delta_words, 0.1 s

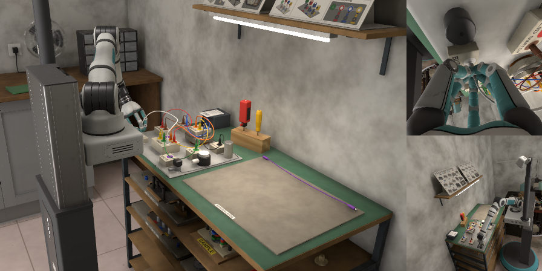R -286 749 1868, 50 82 -28, 76 -57 -32, 5, tips 0 -11 141, 10 -5 145, 7 7 145, -7 7 144, -11 -6 147. Base. Camera 817, 1 38 92, 100 -2 0

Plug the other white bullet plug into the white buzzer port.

R down 9 near 1 tipaway 0 open 10t500515489i467513470m478472470r520475473l536515467 B500500500
